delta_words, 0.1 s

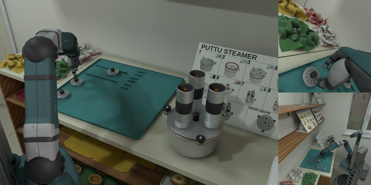R -324 701 1247, 0 100 0, -2 0 100, 20, tips 15 22 125, 15 71 125, 6 44 74. Base. Camera 781, -1 56 83, 100 2 0

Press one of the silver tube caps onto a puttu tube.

R left 5 down 9 away 4 tipaway 0 close 1t500500500i500500500m500500500 B500500500
